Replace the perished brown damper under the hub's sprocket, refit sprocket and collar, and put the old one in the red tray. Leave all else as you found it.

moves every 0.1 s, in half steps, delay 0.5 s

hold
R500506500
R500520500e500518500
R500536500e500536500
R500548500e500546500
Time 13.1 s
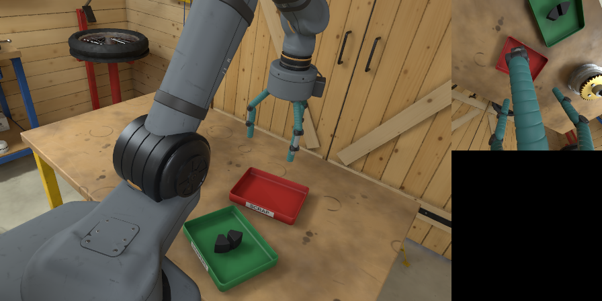C533 R541599415500600505429504430128e507503369

R500550500e500546502
R500548500e500544502
R500536500e500540498
R500520500e499530496
hold
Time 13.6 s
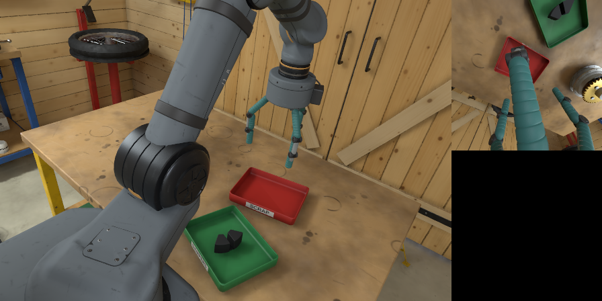C533 R541607415500600505429504430128e508509370

hold
hold
hold
R496502501500500500460
R481498505505500497460
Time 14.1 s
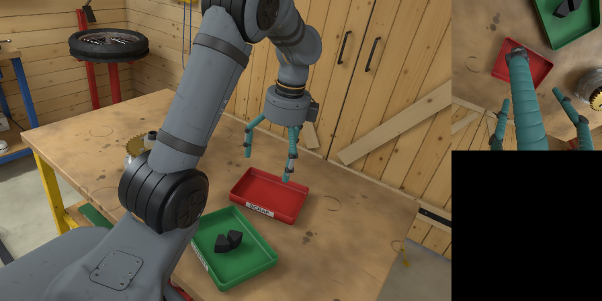C533 R541614415500600505429504430128e507518369

R464492513509498493460
R447486519518496488460
R434486525526496486460
R430484524531496484500
R430484526533494484500
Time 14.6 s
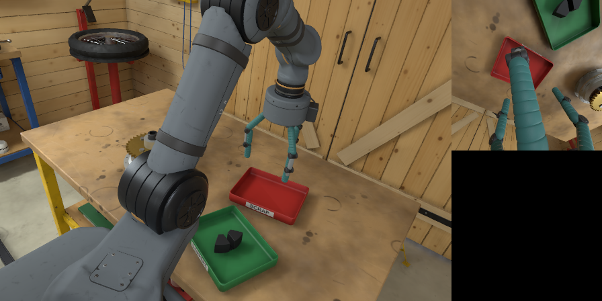C533 R540614416501600506429505430122e506517369

R427484528536492489500
R425482530535490493500
R417480531529490498500
R405480531521488505500
R396480534513484510500
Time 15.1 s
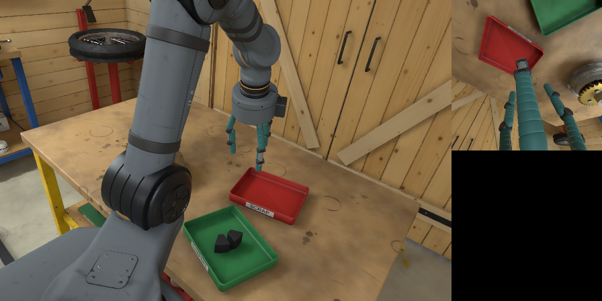C533 R521610423514593533435534432074e487510358

R396480534504484513500
R396480532490484513500
R401482528478486511500
R414486524469490508500
R428490520465492503500
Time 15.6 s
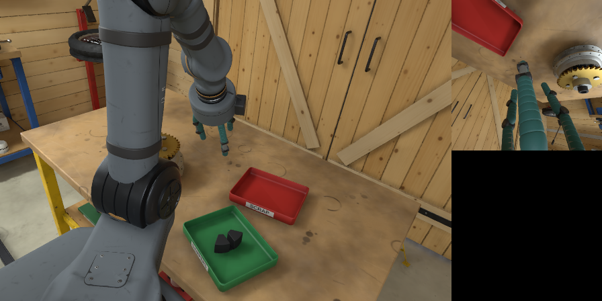C533 R499606431509585553441547435074e476508348

R437494515464492501500
R437498513464494499500
R435506515464496497500
R435516515466496495500
R452530511474496496500
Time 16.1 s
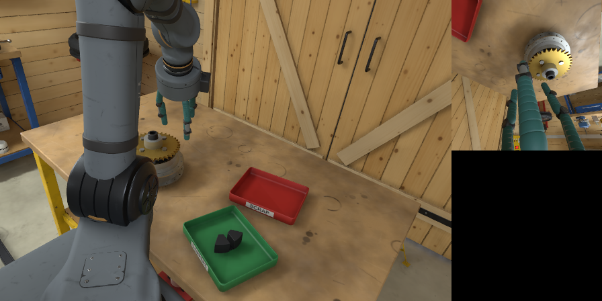C533 R475601438497594534446527421074e468510359

R473536506484496498500
R490528503492498499500
R498516500
R498508500
R500504500
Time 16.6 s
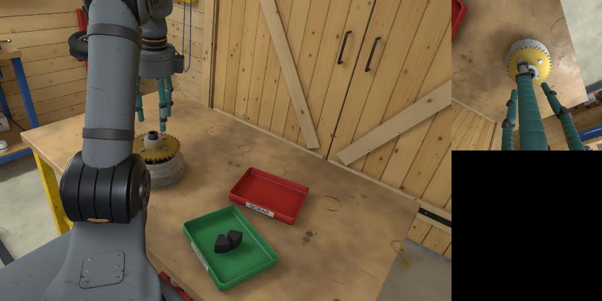C533 R459604442500600503449503414074e461520381

hold
R502502500
hold
hold
hold
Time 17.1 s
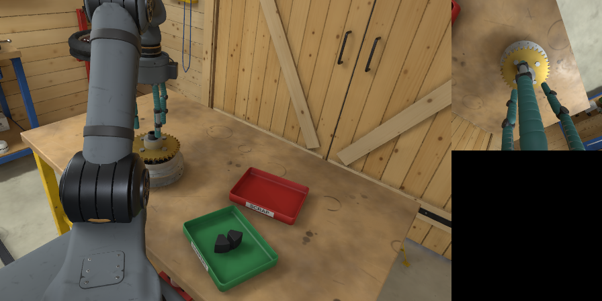C533 R458608442500600500450500413074e460523385

R498516500
R498530502
R498536502
R500532502
R500528500
R500526500
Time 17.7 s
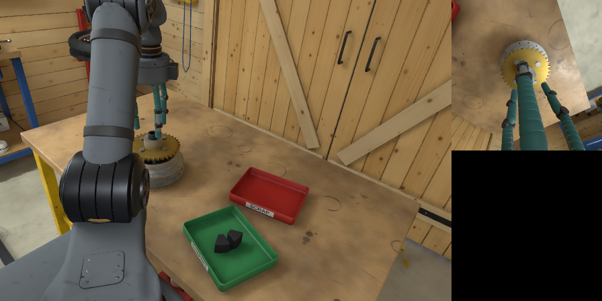C533 R458609442500600500450500413074e460523385

R500516500
hold
hold
R500500500502500500460
R500500500502500500460
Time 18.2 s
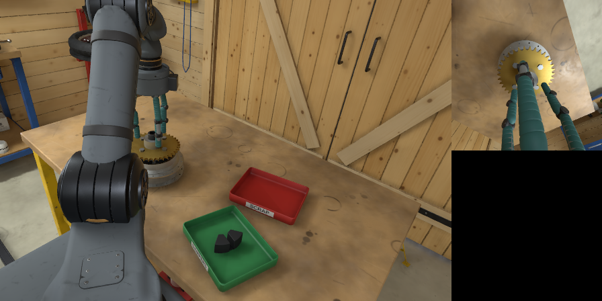C533 R458618442500600500450500413074e460525387

R500500500500500500460
R500500500500500500460
R500500500500500500460
R500500500500500500460
R500500500500500500490
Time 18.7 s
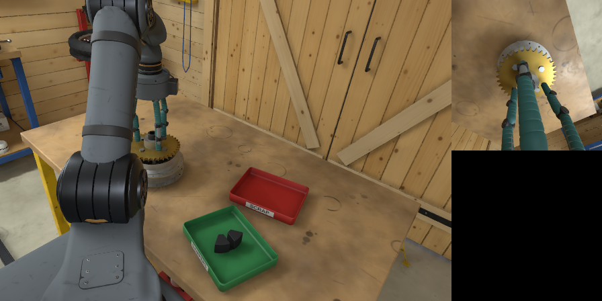C533 R458619442500600501450501413068e460525387

R500500500500500500490
R500500500500500500490
hold
hold
hold
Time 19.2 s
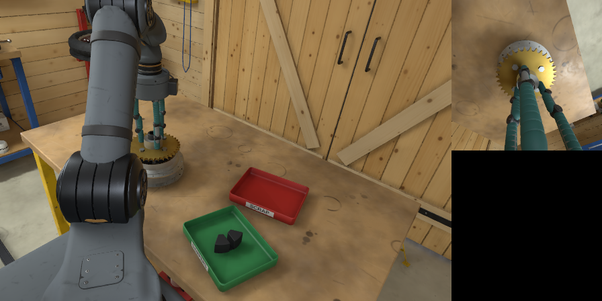C533 R458619442500600501450501413051e460525387

hold
R500484500
R500468500
R504452503
R510442501
R535448509
R564462515
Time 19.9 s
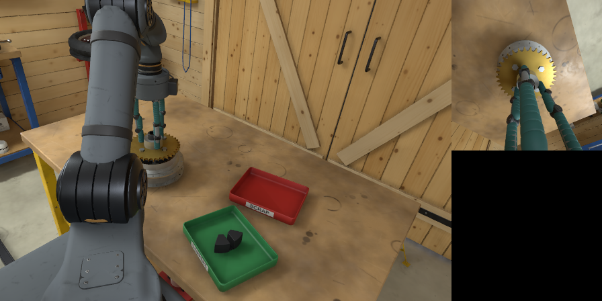C533 R458619442500600500450500413051e460525387

R590480523500500500500
R603488527
R605492527
R604494525
R604502525
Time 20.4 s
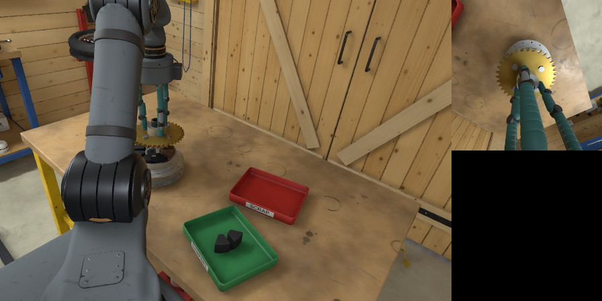C533 R464608444500600500450500413051e465523386

R598516524
R574548519
R545574512
R518580503
R502570498
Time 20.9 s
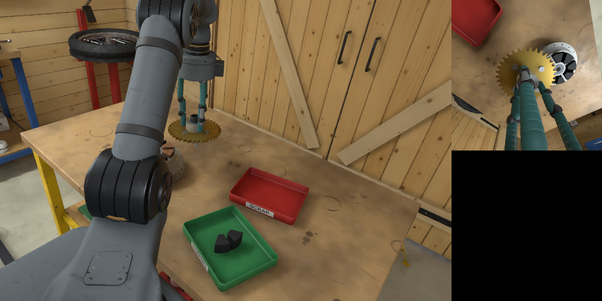C533 R492608451500600500450500413051e482530393

R496552497
R496534497
R498520498
R497514495
R498506498
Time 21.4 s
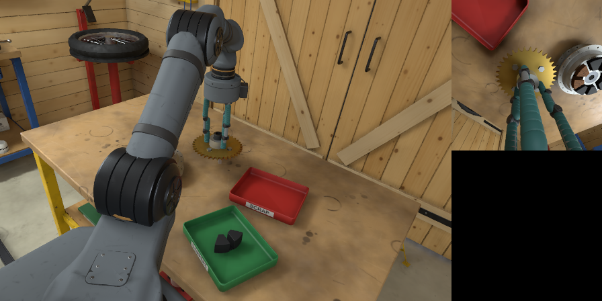C533 R504626454500600500450500413051e489538399

hold
hold
R500494500
hold
hold
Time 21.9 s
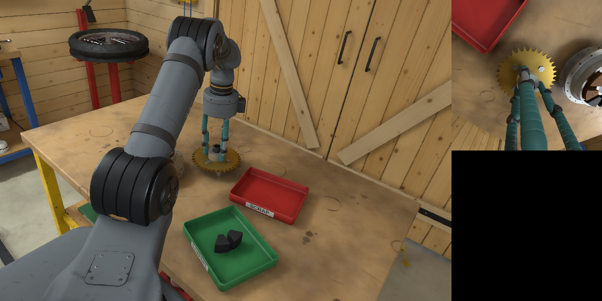C533 R504634454500600500450500413051e489540400

hold
R500500498500500500519
hold
hold
hold
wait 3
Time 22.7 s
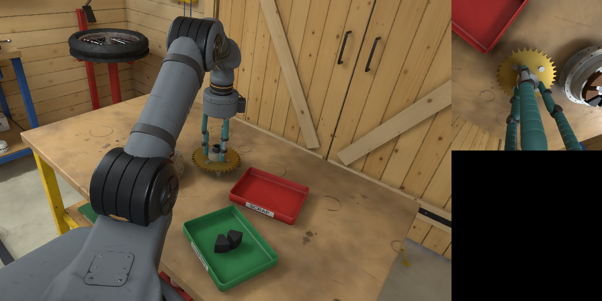C533 R504634454500600501450501413057e489540400

R498486500
R498464500
R496448499506498499500
R496442499515496496484
R488448500523494493500
R482460501529492492500
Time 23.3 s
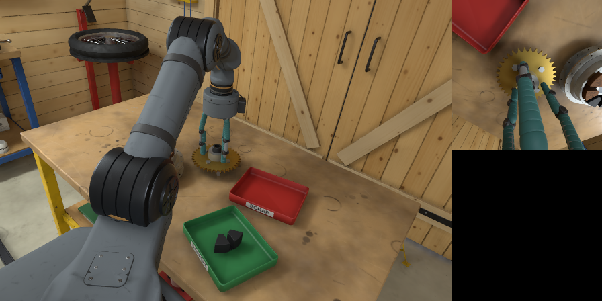C533 R504632454500600500450500413070e489540400

R474472500531490492500
R470480498531490492500
R464484497531488492500
R458486496531486492500
R443490490519480493500
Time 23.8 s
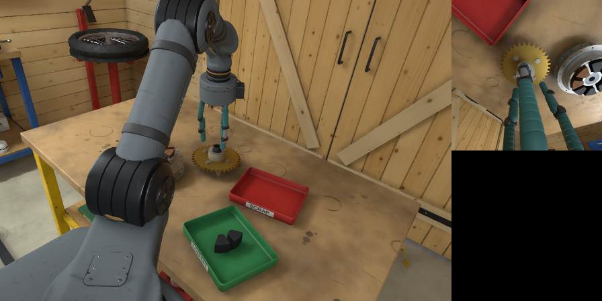C533 R502620454504598517455517412056e483527389

R425496485503472494500
R425500485486472498500
R443504488474480500500
R459506490465486501500
R463506489464488501500
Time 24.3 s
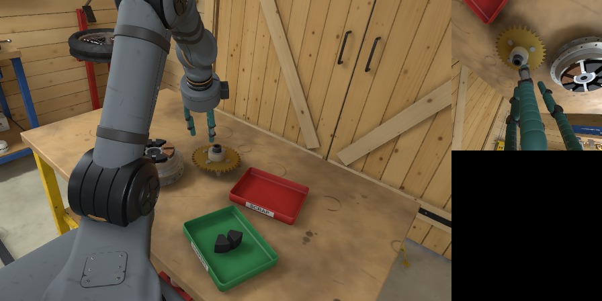C533 R491615453507590543468543416054e473516374

R465508489465490501500
R465510489468492499500
R471514490472494500500
R479516493480494499500
R489516494488496500500
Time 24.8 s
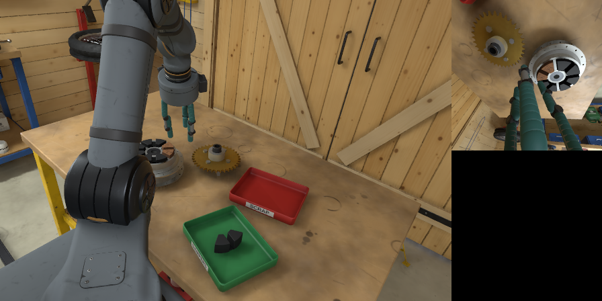C533 R474616449500598519486519403054e469519380

R496514497
R500510500
R500506500
hold
hold
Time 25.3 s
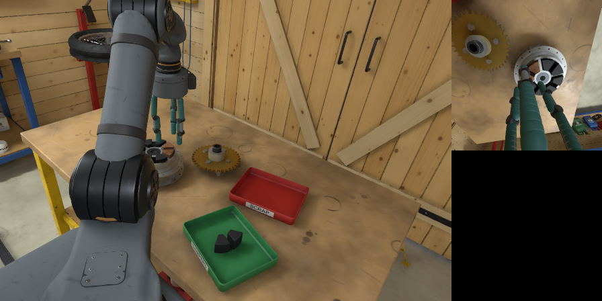C533 R469619447500600500491500400054e467528391

R500500500
hold
hold
R500512500
R500524500
R500526500
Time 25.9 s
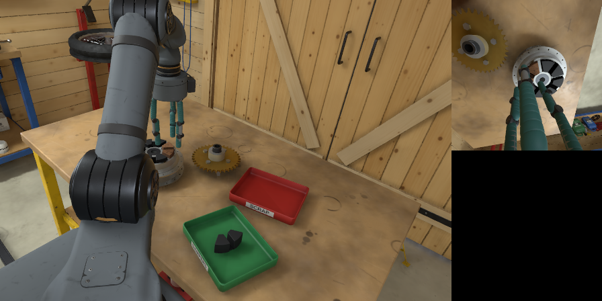C533 R469621447500600500491500400054e467528392

R500522500
R500514500
hold
hold
R502498500500500500460
R500498500500500500460
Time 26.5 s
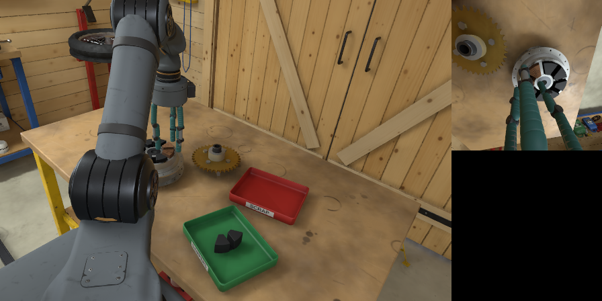C533 R469626447500600500491500400054e467530393

R500500500500500500460
R500500500500500500460
R500500500500500500460
R500500500500500500490
R500500500500500500490
R500500500500500500490
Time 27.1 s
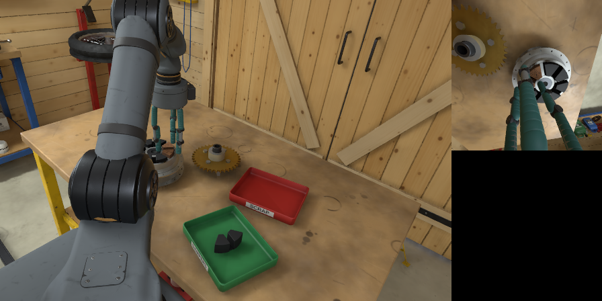C533 R469627447500600500491500400047e467530393

hold
hold
hold
hold
R500482500
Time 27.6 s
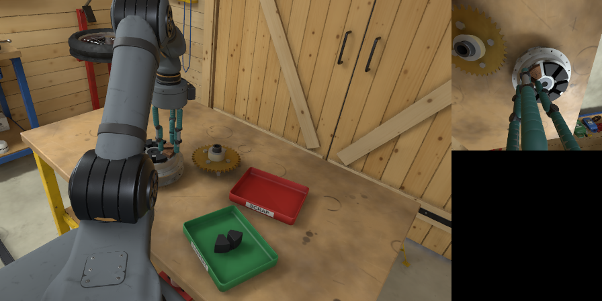C533 R469627447500600500491500400038e467530393

R500464500
R502454500502500500500
R507456497504498501500
R531458492512494498500
R563462485523492495500
R586472476533488493500
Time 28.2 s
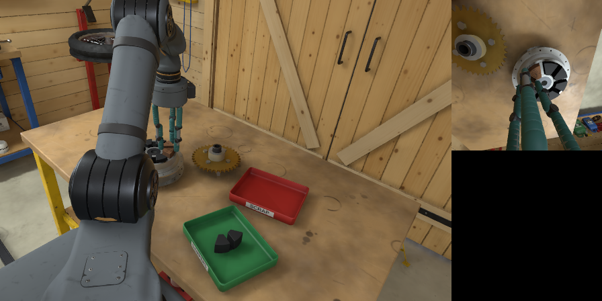C533 R469623448500600500491500400037e467529392

R599484472538486487500
R601492472537484479500
R603496472530482474500
R605498471516482474500
R607500469501484476500
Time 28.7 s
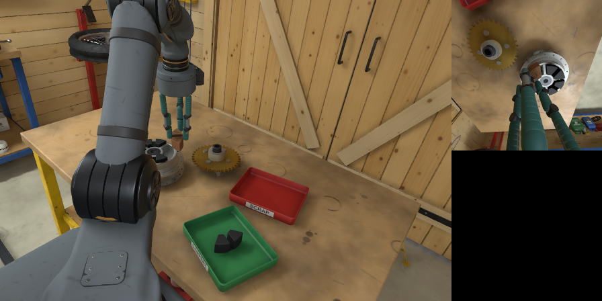C533 R481613445503598518497518402037e472517378

R608502467491484480500
R606502467484482484500
R604508464473482492500
R598518464463482503500
R587540468460484514500
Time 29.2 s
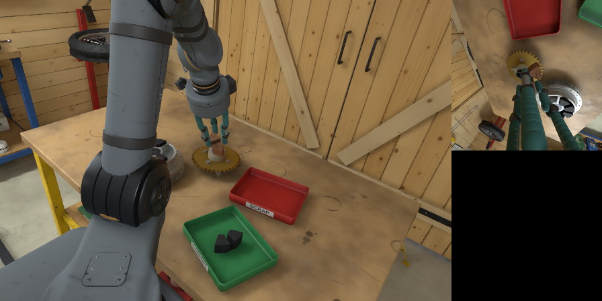C533 R508612436517590540519537409037e479511362

R572562474463484521500
R551580479469486522500
R530584486477490517500
R513570494489494508500
R502548498
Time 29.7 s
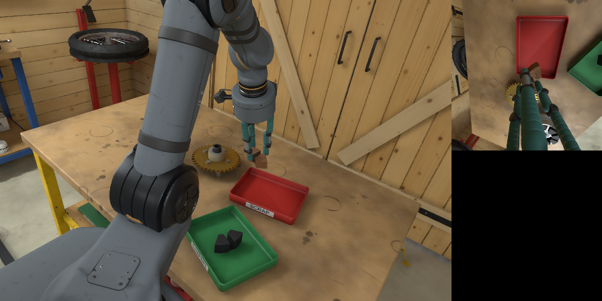C533 R535616426514598517535511407037e499515369

R498532498
R498522498
R500512500
hold
hold
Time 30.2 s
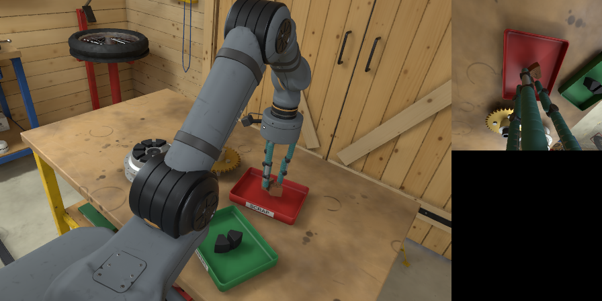C533 R543636423500600500542500409037e516529382

R500500500502502500517
hold
R500500500500500500500
hold
hold
hold
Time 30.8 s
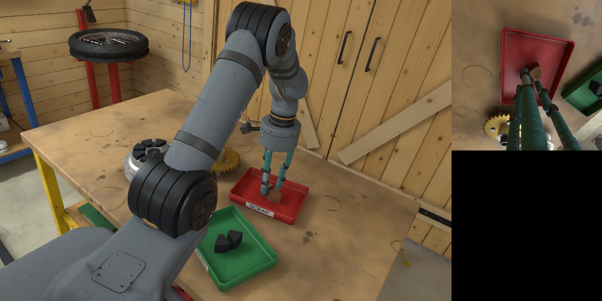C533 R543638423500600500542500409037e516530383

R500490500
R500472500
R495458491507498497500
R488454474516494490500
R480460457522492485500
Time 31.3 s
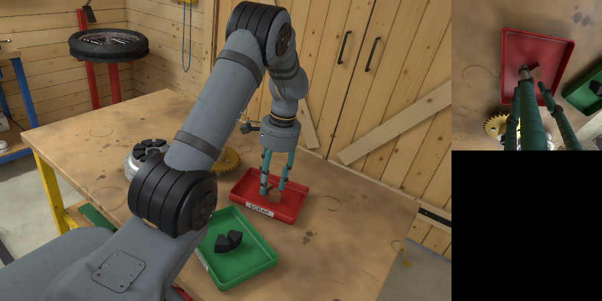C533 R543638423500600500542500409054e516530383

R473472448525490483500
R467484437521486483500
R460492424512484486500
R456498413501482492500
R454500411488480500500
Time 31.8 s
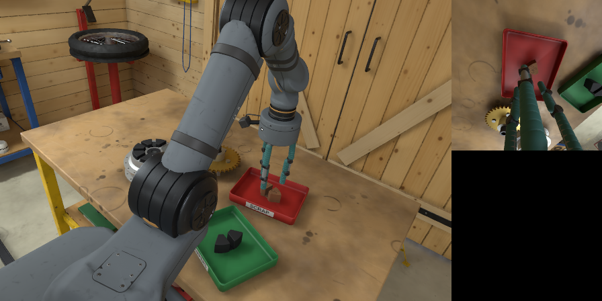C533 R540629418507599511545507411054e509519372

R458502415479482509500
R461504422472484514500
R462508426471486516500
R462508428476488515500e497500495
R465510434480488511500e481500505
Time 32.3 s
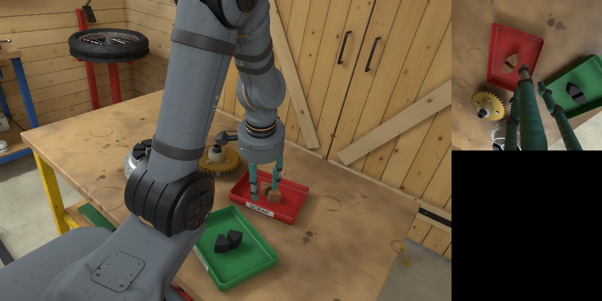C533 R531626400515596523558510419054e497509352

R474512454489492507500e471502520
R484514473493496503500e472504524
R489516480496498501500e481506520
R496514487e492506515
R499512494e500504512
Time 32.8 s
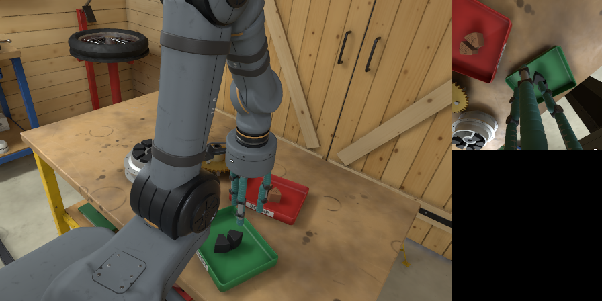C533 R520627380503600504568501426054e494508348

R500508500e503504510
Re501502508
R500502500
hold
hold
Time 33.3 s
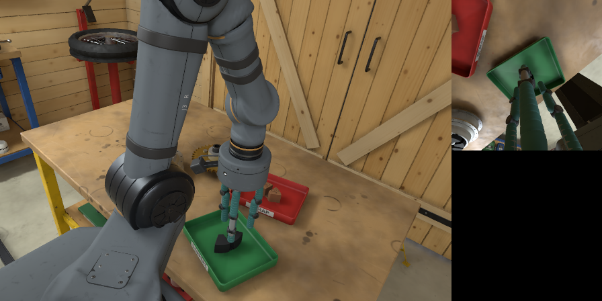C533 R517631374500600501570501429054e490509352

hold
R500514498500498500500e503508510
R501528496e511514520
R498530498e515514520
R500524500e514510516
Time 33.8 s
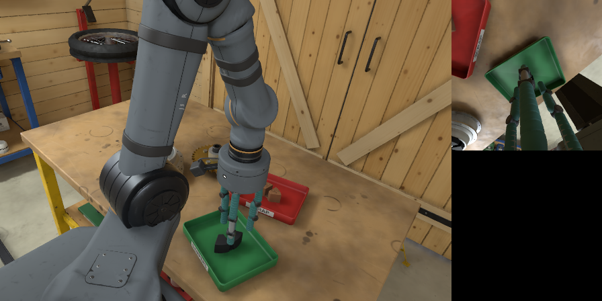C533 R517632374500600500570500429054e490509353

R500514498e507506509
hold
hold
R500500500500500500460
R500500502500500500460
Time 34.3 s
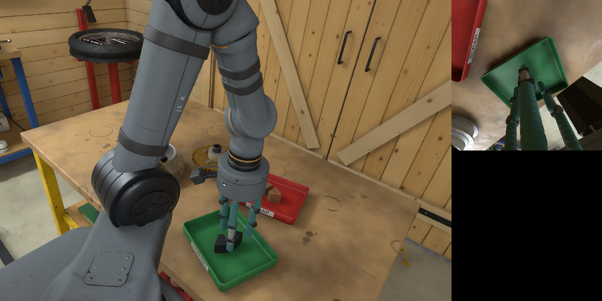C533 R517638374500600500571500429054e493512357

R500500500500500500460
R498500500500500500460
R498500500500500500460
R500500500
hold
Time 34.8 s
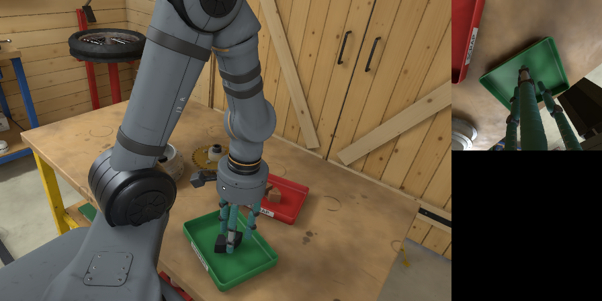C533 R517638373500600501571500429046e494512357

hold
hold
hold
R500476500
R500450502500498500500e452486471
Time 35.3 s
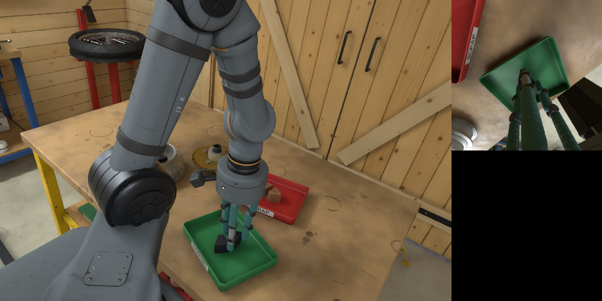C533 R517638373500600501571500429038e494512357

R497424508502490498500e425482461
R490410517505484495500e411484459
R476414539508476489500
R461430561510468485500
R451456578516462484500
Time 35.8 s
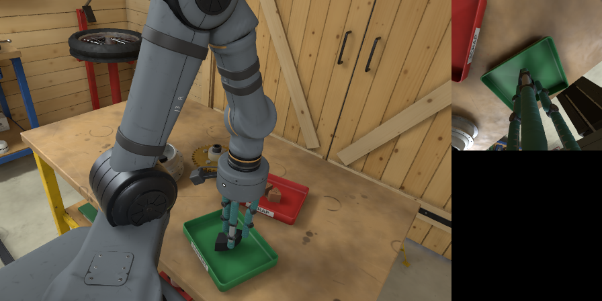C533 R517633374500600501571500430038e489511354

R445476587522462485500
R445490587526460486500e455500488
R447496585526460486500e462502495
R445498585526458488500e476502501
R445498587524458489500e485502508
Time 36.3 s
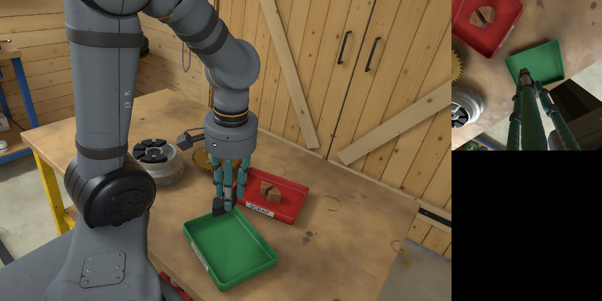C533 R509614386510599511586497449037e467508344

R445498589520456491500e495504520
R441498591513454492500
R436498592497456495500
R439498588482458497500
R444502579470464500500
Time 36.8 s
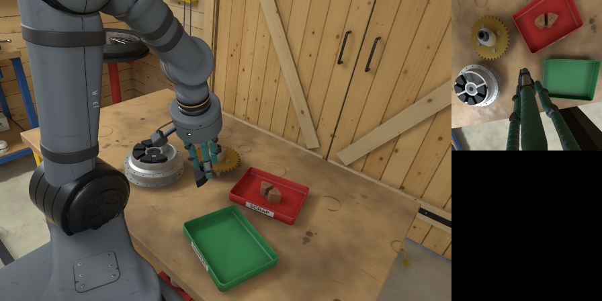C533 R495612409513592536598493483037e459508344

R450504570464470501500
R454506566462474499500
R457510563464478499500
R462518551474484500500
R473522536484488502500
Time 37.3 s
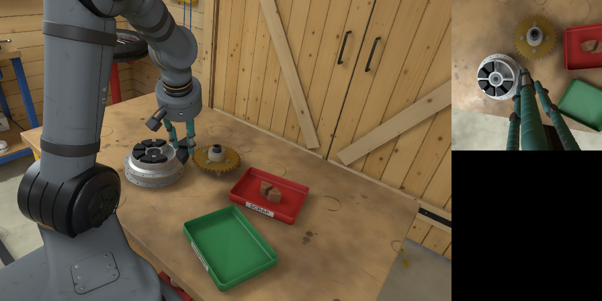C533 R480612432503595530597490522037e461513361

R485520518494492501500
R497514506
R500508500
hold
R500502500
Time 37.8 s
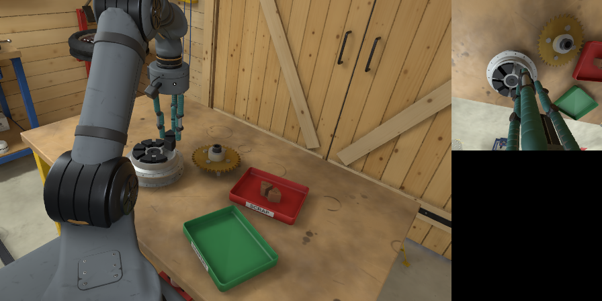C533 R469616447500600501591499541037e463528389

hold
hold
hold
R500502500
R500506500498502500500
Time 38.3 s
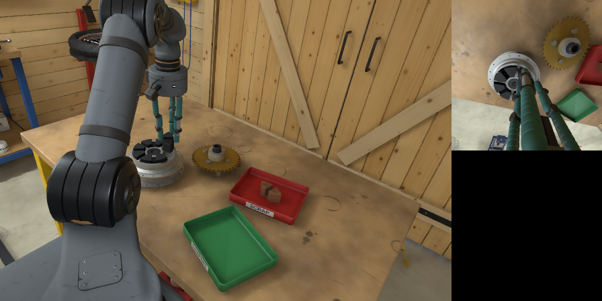C533 R469618447500600501591500542037e463529390

R500510500498504500500
R502512500
R502512498
R500510498
R498510500
R500510500
R500510500
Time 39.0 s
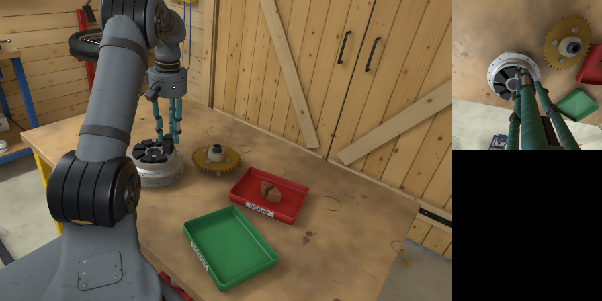C533 R469620447500600500592500540037e463530391

R500510500
R500510500
R500510500
R500510500
R500510500
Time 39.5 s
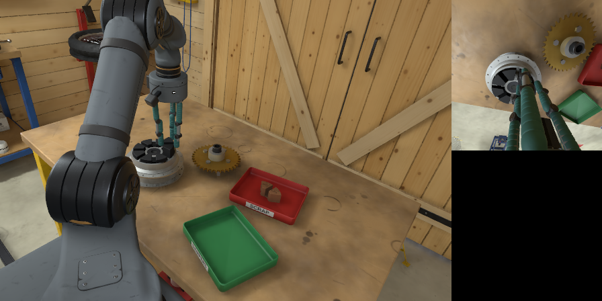C533 R469622447500600500592500540037e463531392

R500510500
R500510500
hold
hold
R500504500500500500515
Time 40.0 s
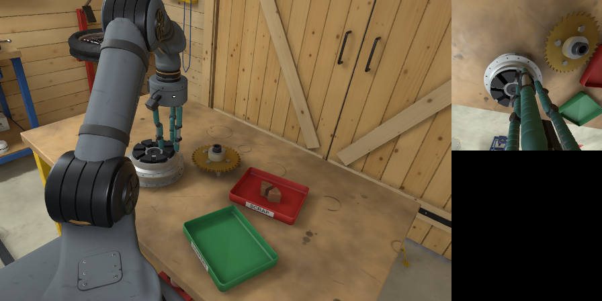C533 R469625447500600500592500540037e463532392

hold
hold
hold
hold
hold
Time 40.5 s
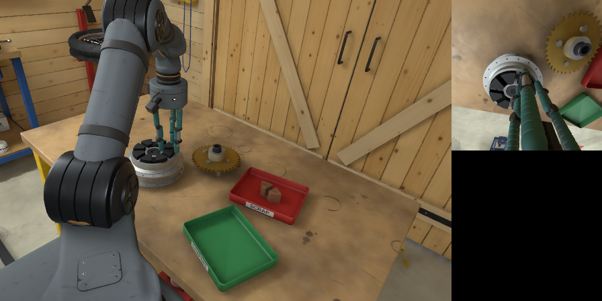C533 R469626447500600500592500540037e463532392

R500494500
R500476500502500500500
R504460503508500499522
R509460505520500499500
R517466507531502496500
